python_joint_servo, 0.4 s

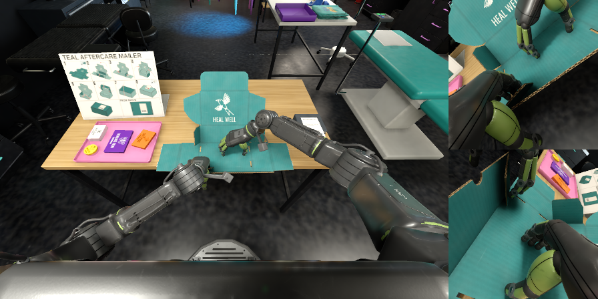R joints 56 22 -71 66 91 -58 -60, 514 -43 817, 1 1 -100, 3 100 1, 76, tips 15 2 124, 21 92 125, 4 93 125, -13 93 122, -28 95 107. L joints 18 24 -52 119 -1 -88 56, 394 73 835, 1 -1 -100, -100 2 -1, 76, tips 16 -1 124, 21 -92 126, 4 -93 125, -13 -93 122, -28 -94 107. Torso joints 472. Base. Head 0 54. Camera 95 0 1431, 58 0 -81, 0 -100 0
right.servo_j([0.974, 0.391, -1.237, 1.147, 1.595, -1.014, -1.046])
right.gripper.move(0.076)
right.move_thumb(0.015, 0.002, 0.124)
right.move_index(0.021, 0.092, 0.125)
right.move_middle(0.004, 0.093, 0.125)
right.move_ring(-0.013, 0.093, 0.122)
right.move_little(-0.028, 0.095, 0.107)
left.servo_j([0.310, 0.423, -0.912, 2.084, -0.017, -1.529, 0.970])
left.gripper.move(0.076)
left.move_thumb(0.016, -0.001, 0.124)
left.move_index(0.021, -0.092, 0.126)
left.move_middle(0.004, -0.093, 0.125)
left.move_ring(-0.013, -0.093, 0.122)
left.move_little(-0.028, -0.094, 0.107)
torso.move(0.472)
base.move(0.000, 0.000, 0.000)
head.move(-0.001, 0.948)

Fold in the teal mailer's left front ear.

right.servo_j([0.964, 0.391, -1.239, 1.140, 1.596, -1.009, -1.053])
right.gripper.move(0.077)
right.move_thumb(0.018, 0.002, 0.124)
right.move_index(0.021, 0.093, 0.125)
right.move_middle(0.005, 0.095, 0.125)
right.move_little(-0.028, 0.094, 0.108)
left.servo_j([0.376, 0.714, -0.776, 2.062, 0.400, -1.227, 0.661])
left.gripper.move(0.079)
left.move_thumb(0.015, 0.001, 0.124)
left.move_index(0.021, -0.094, 0.126)
left.move_middle(0.004, -0.095, 0.125)
left.move_ring(-0.013, -0.095, 0.122)
left.move_little(-0.028, -0.096, 0.106)
head.move(0.000, 0.948)
